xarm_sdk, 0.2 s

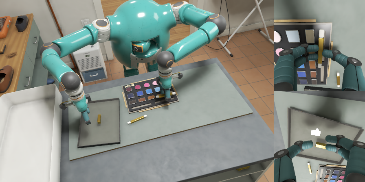R 554 -383 86, 0 0 -100, -99 -16 0, 27, tips 0 -23 129, 12 21 130, -12 22 130. L 503 5 44, -1 0 -100, 100 -6 -1, 7, tips 0 15 129, 12 -9 130, -12 -9 130. Base. Camera 1187 -213 877, -67 8 -74, 22 97 -10
right.set_servo_cartesian([554.5, -382.7, 85.7, -179.8, -0.1, -80.9])
right.set_gripper_position(185)
right.move_thumb(0.0, -22.9, 129.1)
right.move_index(11.5, 21.5, 130.3)
right.move_middle(-11.5, 21.8, 130.4)
left.set_servo_cartesian([503.2, 5.0, 44.3, -179.3, -0.2, 86.8])
left.set_gripper_position(46)
left.move_thumb(0.0, 14.6, 128.7)
left.move_index(11.5, -9.4, 130.0)
left.move_middle(-11.5, -9.1, 130.1)
base.move(0.0, 0.0, 0.0)

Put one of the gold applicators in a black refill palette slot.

right.set_servo_cartesian([554.1, -382.8, 85.8, -179.8, -0.2, -81.0])
right.move_thumb(0.0, -22.1, 129.2)
right.move_index(11.5, 20.9, 130.2)
right.move_middle(-11.5, 21.7, 130.3)
left.set_servo_cartesian([510.4, -2.6, 33.3, -180.0, 0.1, 89.8])
left.set_gripper_position(0)
left.move_thumb(0.0, 10.2, 126.6)
left.move_index(11.5, -5.5, 127.9)
left.move_middle(-11.5, -5.2, 128.1)
base.move(-0.1, 0.2, 0.0)
